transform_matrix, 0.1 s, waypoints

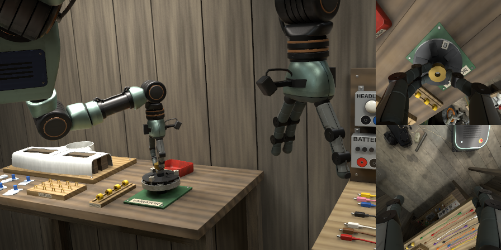R 449 -431 1120, 0 0 -100, 0 100 0, 126, tips 0 -75 146, 12 74 147, -12 74 147. L 465 360 908, 1 0 -100, -13 -99 0, 23, tips 0 21 145, 12 -19 146, -12 -20 146. Base. Camera 28 -981 1323, 37 91 -21, 92 -39 -7
right matrix: -1.000 0.000 -0.003 0.449 0.000 1.000 0.001 -0.431 0.003 0.001 -1.000 1.120; gripper: 0.126; thumb: 0.000 -0.075 0.146; index: 0.012 0.074 0.147; middle: -0.012 0.074 0.147
left matrix: 0.992 -0.126 0.006 0.465 -0.126 -0.992 -0.001 0.360 0.006 0.000 -1.000 0.908; gripper: 0.023; thumb: 0.000 0.021 0.145; index: 0.012 -0.019 0.146; middle: -0.012 -0.020 0.146
base: 0.000 0.000 0.000

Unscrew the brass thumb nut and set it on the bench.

right matrix: -1.000 0.000 -0.001 0.448 0.000 1.000 0.001 -0.431 0.001 0.001 -1.000 1.121
left matrix: 0.838 0.545 0.004 0.463 0.545 -0.838 0.003 0.362 0.005 0.000 -1.000 0.911; gripper: 0.009; thumb: 0.000 -0.005 0.133; index: 0.012 0.001 0.139; middle: -0.012 0.000 0.139
